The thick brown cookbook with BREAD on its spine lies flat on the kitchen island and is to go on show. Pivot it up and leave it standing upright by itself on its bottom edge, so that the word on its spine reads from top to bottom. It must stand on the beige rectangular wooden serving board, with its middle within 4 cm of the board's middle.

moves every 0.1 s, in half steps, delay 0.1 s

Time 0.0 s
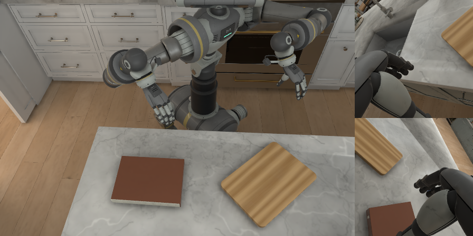C551 R476681406500600500564500423081t513490603i518589604m503590605r489590602l476588586e422691465 L599703446499600500436500577081t513510603i518411604m503410605r489410602l476412586e641671519

hold
Lt506497501i500497499m500499500
Lt531478501i501492497m500492499r500497499
Lt548452489i503480488m500478494r499490496l498496498
Lt541431472i504474481m500472489r497477488l494491493
Lt508427461i504477481m500476487r496474483l492488490
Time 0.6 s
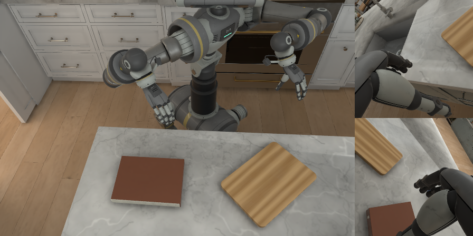C551 R476681406500600500564500423081t513490603i518589604m503590605r489590602l476588586e422691465 L599703446499600500436500577076t544490604i519403601m503400604r489406601l476411585e641671519

Lt487449470i502487487m500483487l493489490
Lr498491491
Li500496495m500495495
Lt493496499i500497496r500498498l499498498
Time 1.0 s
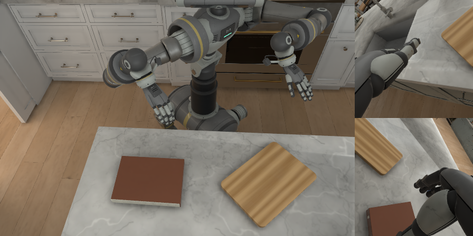C551 R476681406500600500564500423081t513490603i518589604m503590605r489590602l476588586e422691465 L599703446499600500436500577027t553417565i522383586m503373588r485380584l468399575e641671519

R498500499501504498500 L494498498500500503500l499498498
R494500498504510495500 L487498494499500507500
R488500496508518491500 L478496490497500513500t499499499l499498498
R485500493512526489500 L467494484496498517500
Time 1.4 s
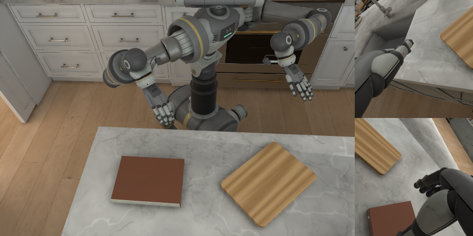C551 R476681406502600502560500420081t513490603i518589604m503590605r489590602l476588586e422691465 L597702445496600500436498577024t547413564i522382585m503371586r485378582l467397572e641672518

R479502491513530487500 L458494479496498520500
R474504487514532486500 L452496477496498520500l500499499
R471508485514532486500 L449498474496498520500
R471512485514532486500 L445500473496500520500
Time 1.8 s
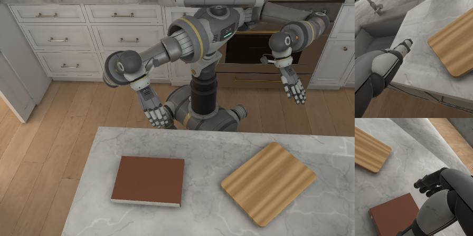C551 R471681404514598510540504409081t513490603i518589604m503590605r489590602l476588586e422692466 L587701441481598497436490576024t547413563i522382585m503371586r485378582l466396571e637675513

R467514484513532487500 L443504472496500520500e475512470
R464518481511532486500 L439504471496498520500e473512470
R462522480511530486500 L437508470498498522500e470516468
R459526477514530486500 L435510468497498523500
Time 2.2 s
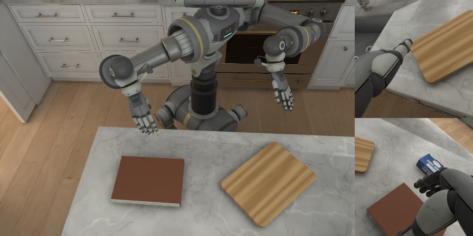C551 R465685400528595515518510402081t513490603i518589604m503590605r489590602l476588586e421694469 L574702434466594494437482576024t547413563i522382585m503371586r485378582l466396570e631678506

R459528475514532486500 L434514467495498522500
R459532475513532487500e495506516 L432516466496498520500
R455536476513532487500e493504518 L431520468496498520500
R453540475511532486500e495506516 L431522468496498520500
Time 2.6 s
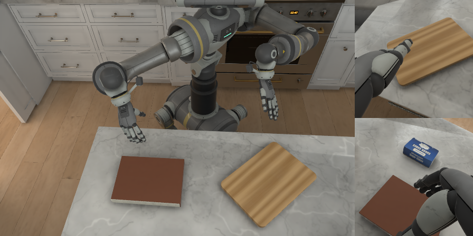C551 R457690396539590516499518402081t513490603i518589604m503590605r489590602l476588586e420695471 L561704428453588492440475576024t547413563i522382585m503371586r485378582l466396570e625682500

R456544472511530486500 L432524466496500520500
R456546472514530486500 L432528466495500522500e465512477
R456548472514532486500 L432530466495498522500e471492479
R456550472513532487500 L435528468496498520500e471484479
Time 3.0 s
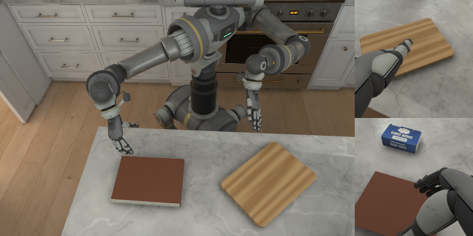C551 R446701389554583514477531408081t513490603i518589604m503590605r489590602l476588586e420697473 L544710419438578489444467576024t547413563i522382585m503371586r485378582l466396570e615686493

R455552474513532487500 L437530470496498520500e469486480
R456554472513532487500 L440532469495498522500e468488482
R459554472511530486500 L444532470495498522500e466504485
R460552473511530486500 L446530472496498520500e463526485
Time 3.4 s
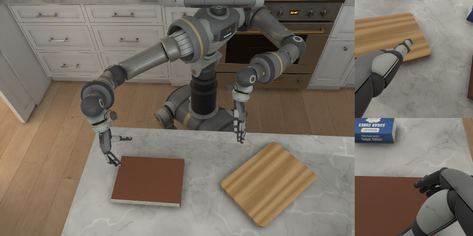C551 R437712383565576508459543419081t513490603i518589604m503590605r489590602l476588586e420697473 L529716412427567486449460576024t547413563i522382585m503371586r485378582l466395570e607685490

R462552474513532487500 L449532474496498520500e463540488
R465550474514532486500 L453532475496498520500e466542491
R466546475514532486500 L459528477496498520500e469540493
R468542476513532487500 L462526480496498520500e471540497
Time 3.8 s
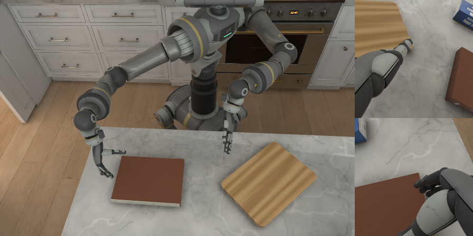C551 R429723377574568499448555435081t513490603i518589604m503590605r489590602l476588586e422697469 L518723407418555484454455577024t547413563i522382585m503371586r485378582l466395570e600693487

R471536479513532487500 L467522481495498522500e474538500
R475530480513530487500 L471516485495498522500
R480522484512526489500 L480512489498498519500
R487514487508522491500 L488508493499500514500
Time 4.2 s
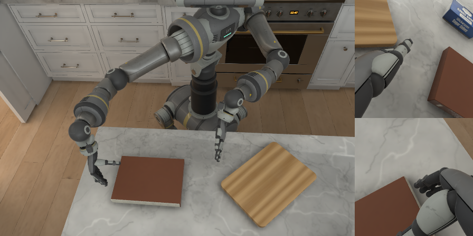C551 R424729372578562489441565452081t513490603i518589604m503590605r489590602l476588586e423696466 L512726403411542481460451578024t547413563i522382585m503371586r485378582l466395570e596699487

R492508494504514495500 L495506496499500507500
L498502499
R498500499
R498500499500500500500
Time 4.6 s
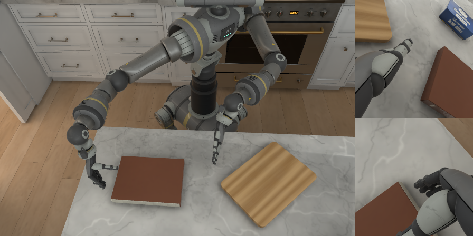C551 R422731370579559482440570461081t513490603i518589604m503590605r489590602l476588586e424696464 L510727402409536481463449578024t547413563i522382585m503371586r485378582l466395570e594702488

hold
hold
R505510497503506497500 L500500500499500502500
R511526493506516492500 L500500500500500503500
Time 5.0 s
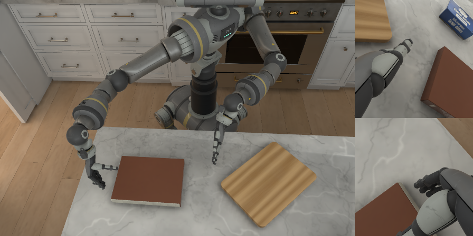C551 R422732370579559482440570462081t513490603i518589604m503590605r489590602l476588586e424696464 L510727402409536481463449578024t547413563i522382585m503371586r485378582l466395570e595702488

R513536490510522490500 L502500501499500504500
R515538491512522489500 L503498500499500504500
R522528492506516492500 L503498500499500504500
R531516494503508497500 L503496500501498506500
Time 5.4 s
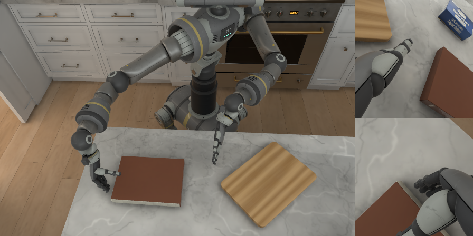C551 R424738368580555475440576474081t513490603i518589604m503590605r489590602l476588586e425697463 L510727402408534481465448578024t547413563i522382585m503371586r485378582l466395570e595703488

R535506498 L502498501499498507500
R536500500500498500500 L502498501498500506500
R543500501500496500500e495494506 L503498500499500504500
R558502501501494498500i499497501m499496501e496494505 L506498499501500506500
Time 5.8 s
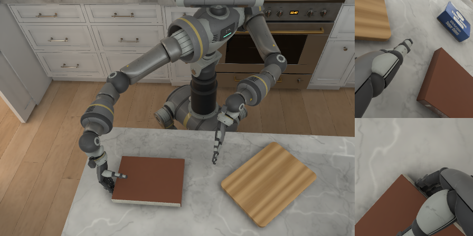C551 R431740367579555473440576477081t513490603i518592603m504594604r490592602l476588586e424698464 L511726402407529480466448578024t547413563i522382585m503371586r485378582l466395570e596705489

R568502501501492496500i499495502m499494502 L507498501499500507500
R570502503501492496500m499493502r499497501 L506498499498500506500
R567500506500492497500i499494502m499493502 L503498500499500504500
R566500507500494497500i499494502m499492502 L502498501499500504500e507494501
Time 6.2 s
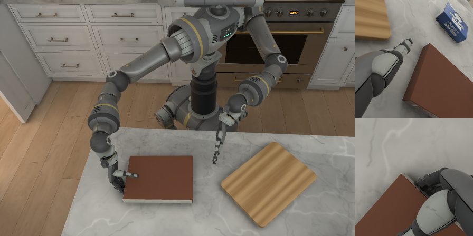C551 R443740368580555476440576475081t513490603i518592603m504593604r490592602l476588586e424698465 L512726402405525479469447578024t547413563i522382585m503371586r485378582l466395570e597706490

R560500505501494496500r500497501 L504498501499498507500e511488499
R549500503i499494502m498492502 L506498499
R522498508501496496500i499494502m498492502 L504500501499500504500e507496501
R492498514503498497500 L503498503498500506500e506500502
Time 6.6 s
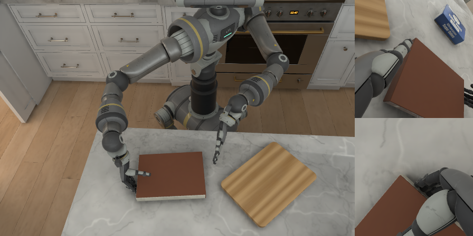C551 R452740369581555478441576473081t513489603i518590604m504591605r489590602l476588586e424698465 L512725402405522479470446578024t547413563i522382585m503371586r485378582l466395570e598705490

R478498531505498497500m499493502 L504500501499500507500
R479498552508498499500i499500500m500496501r500501500 L503500500501500506500
R485500563511500499500i500503499m501503499 L502500501499500504500
R493498559510500500500i501504499m501505499
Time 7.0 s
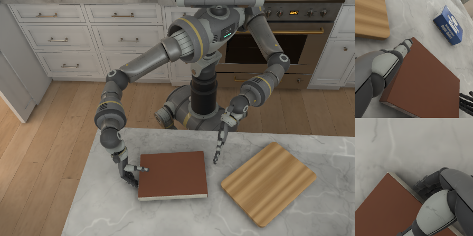C551 R449740377582555482442578476081t513489603i517586605m502584607r489589603l476588586e422701472 L513725402404517478472445579024t547413563i522382585m503371586r485378582l466395570e600706491

R500500541507500501500m501505499 L503500500500500503500
R501500518
hold
hold
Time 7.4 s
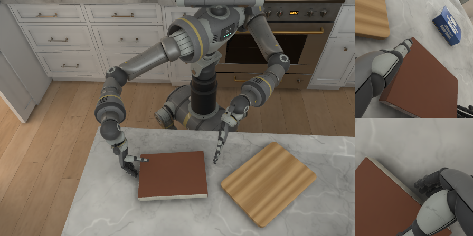C551 R449740384581556484442579480081t513489603i518589604m503589606r489590603l476588586e420702476 L513725402404516478473445579024t547413563i522382585m503371586r485378582l466395570e600706491

R498500499500498500500 L497502503
R494500498500494500500 L488520511500496500500
R493498497500492500500 L479538519500494500500
R497498497500494500500 L476544514500494500500
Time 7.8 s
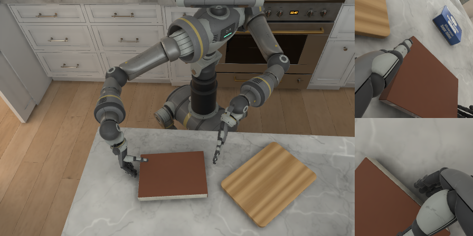C551 R448740384582556486442579478081t513489603i518589604m504589606r489590603l476588586e421702476 L512727403404516477472445579024t547413563i522382585m503371586r485378582l466395570e599708491

R506500499 L476538504500496500500
R517504501e497492500 L473526499500496500500
R527506501e498494499 L470514499
R533504501 L466504498
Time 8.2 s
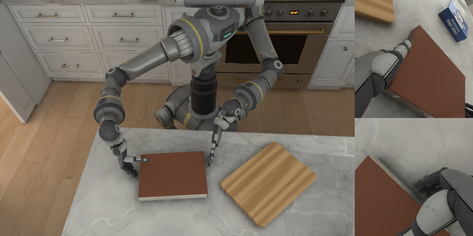C551 R450740384582556488443579477081t513489603i518589604m504589606r489590603l476588586e420701475 L506735405405516474470445578024t547413563i522382585m503371586r485378582l466395570e593716493

R536500500 L463502498
R533500501 L464500500m501503503r500499499
R536502500501498496500m500495501r500498500 L467500499m501504505e477494494
R532504498i499493503m499491502r500495501 L473500499m501506507l500501501
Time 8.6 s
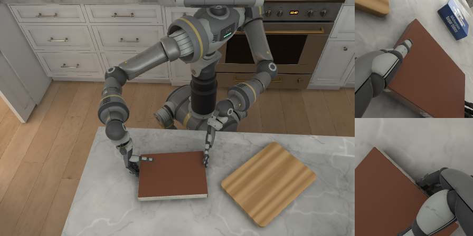C551 R454740385581557487441578477081t513489603i518595602m504597603r490594601l476588586e420701475 L501735404406518472467445577026t547413563i522382585m503366579r485374577l466395570e589717492

Ri499490504m499488503r500493502 L477498502m501506508r500505506
Ri499488505m499486504r500491503 Lr500506508
Ri499486505m499485504r500490503
Ri499485505m499484505r500490503 Lm500509511r499509511l500504505
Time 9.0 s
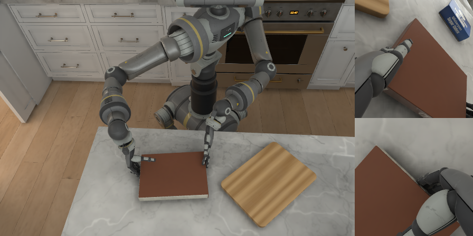C551 R455740384580559487440577477081t513489603i518596601m504597602r490595600l476588586e421700474 L500736404407520470464446576027t547413563i522382585m504364576r485372573l466393566e587716491

R520504501i499485505m499483504r499490503 Lm500510513r499510512
Ri499484505m499482504r499490503e507520498 Lm500511513r499511513l500506507
Ri499484505m499482504r499490503e513536497 Lm500512515r499513514l500507508
Ri499484505m499482504e518548497 Lm500513515r499513515l500508508
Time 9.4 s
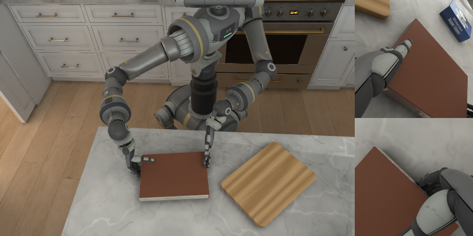C551 R455740384580559487440577477081t513489603i518593603m504594604r489592601l476588586e421702474 L501736403407521470463446576027t547413563i522382585m504365577r485373574l466394567e588716491

Ri499484505m499482504r500491503e519546495 Lm501513515r500514515l500508508
Ri499484505m499481503r500491503e522548495 Lm501514515l500508508
Ri499484505m499481503e525548492 Lm501514515r500514514l501508509
Rm499481502e528548491 Lm501514515r500514514l501509509
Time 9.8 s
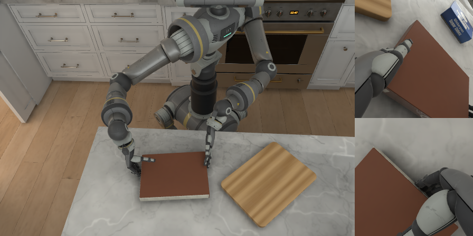C551 R455740384580559487440577477081t513490603i518591604m503592605r489590603l476588586e425713474 L502736403407522469462446575026t547413563i522382584m503367580r485375577l466396570e588716492

R524496502i499484504m499480502 Lm501515516r500514515l501508508
R526492503501498493500 Lr500514514l501507507
R529482503500498497500i499483504 L466494511499514514500r500514514
R530470501500498500500m500479502 L467494512m502516516
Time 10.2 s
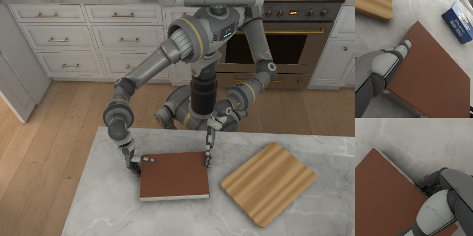C551 R455740384579560486439576478081t513490603i518591603m503593605r489590603l476588586e427715473 L502736403408522468461447575025t547413563i522382584m503368582r485377579l466397572e588716492

R533458501500500503500i499482505m500478502r500491502 L470494512r501515514
R537452502501502506500i499481505m500477502r501491501e494476485 L470494512m502517517r501515514
R543448501499502507500 L470494512m502518517
R547448502500502510500m500476502 L473492511m502519518
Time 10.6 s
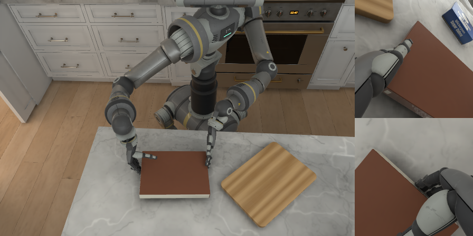C551 R457732384572568484431569479081t513489603i517590604m503592605r489590602l476588586e426710470 L503736403408522469462446575025t547413563i522381584m503369583r485378581l466399574e589716492

R553444501500504513500 L473492511l501504504
R558444501500504516500i499482504m500476501 L474492513m502519518
R561444501497504516500m500475501 L476492511498512512500i500498497l501502503
R566444502496504517500m500475501r500492502 L480492509500510510500i500498497r501513512l501501502
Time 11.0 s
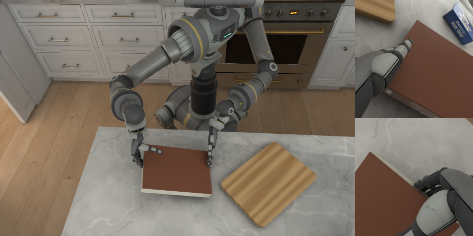C551 R463719384558579480419556482081t513489603i518588605m503592605r490589602l476588586e426702463 L505736403408521468462446575025t547413563i522381583m502369583r485379583l467401575e590717492

R570444503496504520500m500475501 L480492509498508509500i500498497r501512511
R573446502495506522500 L482492509498508509500i500498496m504519517l501500499
R577450503495506522500i499486503 L484490507497508507500i500498496r502511509l500497497
R580454503495508522500m499475501r499493502 L485490506498508506500i500498496m506518515
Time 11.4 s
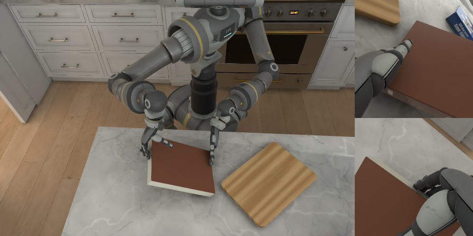C551 R472708384542587475409539485081t513490603i518586605m504590605r490589602l476588586e429692454 L507737403408522466460446574024t547413563i523380583m500371586r484383587l468402577e591718493

R568468501497506516500i499489502 L484488507496508505500i499498496m506518515r502508506l498497496
R550484502498502506500i499491502 L482486506496508505500i499498496m509517514r502506505l496496495
R537496502500500500500i499493502r499494502 L481486505i499498495m511517514r502504504
R534498502501502498500i499494501 L481486505497506503500i500497494m512516513r502503503l495495494
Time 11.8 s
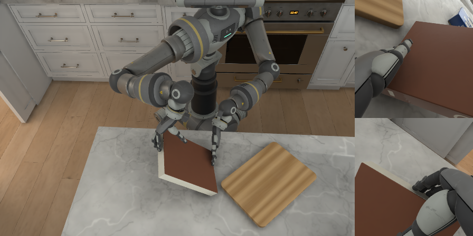C551 R483699384525592470403522488081t513489603i518583606m504590605r490589602l476588586e435679445 L508737403409522466459446573023t547413563i523380582m497374588r485386590l471401577e592718494

R534496502500502500500i499495501r498494503e514470486 Li500497494m513516513r502502501l495495493
R532496502500502500500i499497501e513468487 L483486505i500497493r502500500l494495493
R536494503500502500500i499499501m497476501r497493502e518442491 L485486503494506501500i500497494m514515512r502499499l494495492e495488496
R556486501498504506500i499500500e538402485 L490486502i500501501m515515512r502498499l493495492e503498493
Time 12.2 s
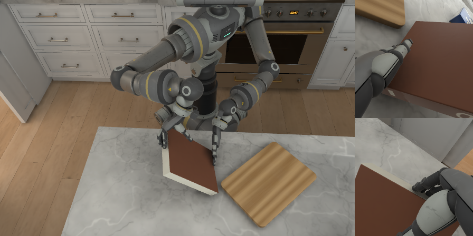C551 R488696384519593469402517490081t513489603i518583606m505589605r491591603l476588586e440670441 L509737404409522465459445573025t547413563i523376577m497374588r485386590l471399575e592717494

R577476500496508512500i499501500e568364483 L496486502494504501500i500503505m516515512r502497498l492495492e507498495
R587478504496510515500i499501499e589366485 L504486501m517515512r502496497l491495491e508494496
R586486505497508510500i500503499m497475500r497491502e600386488 L509484502494508501500m514514512r501496496l491495490e514488499
R580492503497506503500i501505499e593410496 L520470504495514503500m515514512r501496496l490495490
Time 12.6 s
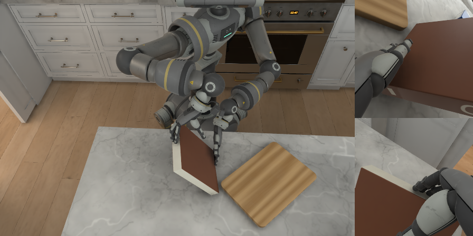C551 R502689384504593464400502494081t513489603i517584606m504590605r490592602l476588586e458641438 L511737404409522464458445572024t547413563i523379580m498375588r486384588l472399575e595718494

R578496502i501505499r497490502e584432501 L540456504494518508500i500501501m516513511r501496496l490495490
R574500501498502496500r499492502e572458497 L557448505492520509500m517511510r500497496l492496490
R567506497m500483501r499496501e558480492 L574466503498518509500m504501500r499498497l501499499
R556512494m500489501r499498501 L580466500501516508500m494491493r498499499l504501502
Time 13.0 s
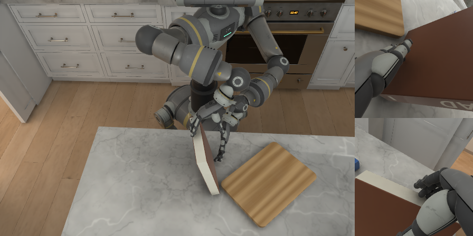C551 R515685385500593463400498496081t513489603i518589604m502579606r489585603l476588586e472631439 L518730406405516473468445577018t547413563i523380581m514385598r487379583l461395568e604712495

R549516493499500494500m500494501r500501500 L578470502499514507500m491490492l505501503
R538516495m500504503r501505499 L568472501499510507500m493491493l503501502
R529514495m500509504r501506498e520510488 L556478501499508507500m495494494l502502502
R522516495m500512503r501505499e514514486 L540486499499506504500r500500499l500501501
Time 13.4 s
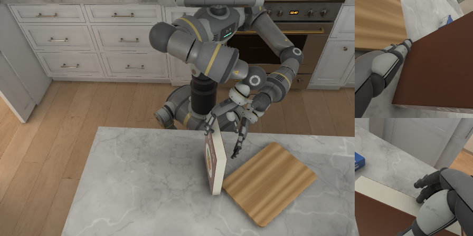C551 R525685386500593462400498497077t513489603i518589604m503568604r488585603l476588586e482628437 L535723407402510482479444580023t547413563i523380581m507375590r485378582l466395570e616704499

R515518491m499515502 L525494497500504503500m498500499r500499499l500501501
R506518492m499512501 L510496498m499500500r500501500
R502516494m499507500 Lm500497496r500501501
Rm498506500
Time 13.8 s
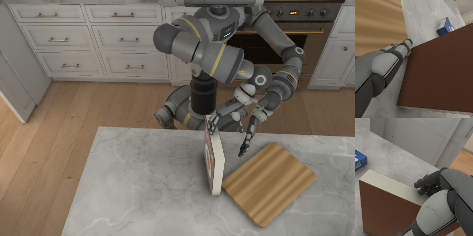C551 R529685386500593462400498497081t513489603i518589604m504585606r489593602l476588586e484629436 L541720407401507485483443581023t547413563i523380581m504375590r485378581l466397572e619706502

R499514494501500496500m498506500r500496501
Rm498506501r500494501
Rr500493501 L500502497m500501500
Rm497501501r500493502 L498502496m500497496
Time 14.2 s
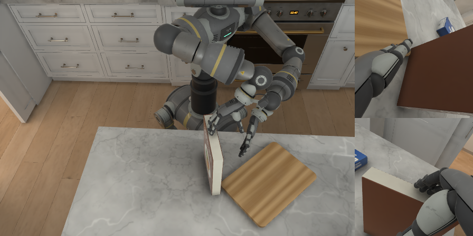C551 R529685385500593462400498497081t513489603i518589604m504592605r490594601l476588586e485629436 L541720407401508485483443581023t547413563i523380581m504374589r485379582l466397572e619706502

Rm497499501r499493502 L498504496
Rm497498500r499492503
Rm497497500 L500502497
Rm497496500r499492503 Lm500501500
